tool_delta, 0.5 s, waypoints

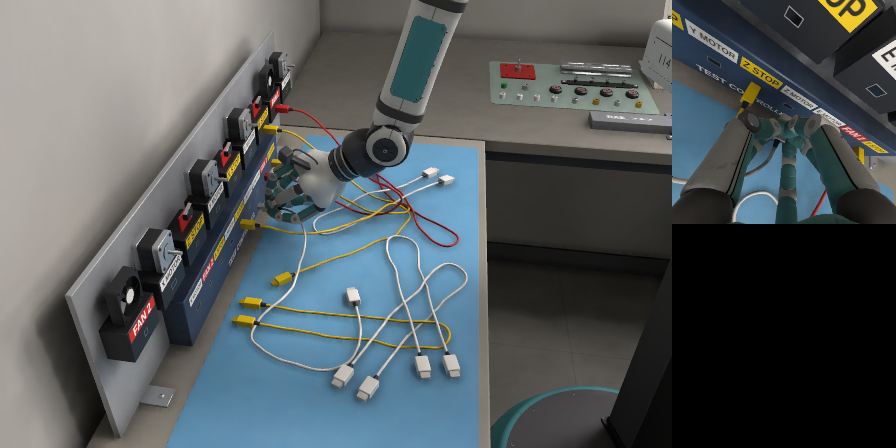R -117 628 928, -78 59 18, 40 25 88, 8, tips 0 -9 143, 6 -1 141, 6 9 143, -3 15 144, -11 -11 144. Camera 688, -1 59 81, 100 1 0

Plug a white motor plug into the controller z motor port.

R500499505502500499498t500515489i480506484m485479481r511474481l523516481
